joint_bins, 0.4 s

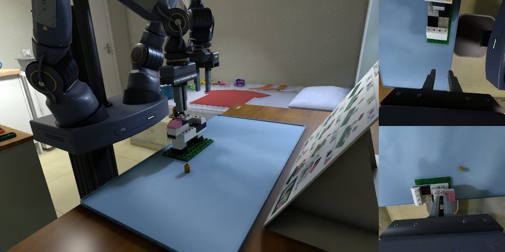R joints -28 33 2 107 -24 53 46, 398 -38 157, 0 0 -100, 0 -100 0, 8. L joints -3 18 17 119 -30 54 -51, 362 147 173, 0 0 -100, -100 0 0, 30. Torso joints 473. Base. Camera 801 -587 346, -53 77 -34, 83 55 -7

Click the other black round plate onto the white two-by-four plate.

128 129 127 130 127 125 129 0 128 128 128 128 128 128 128 71 128 128 128 128
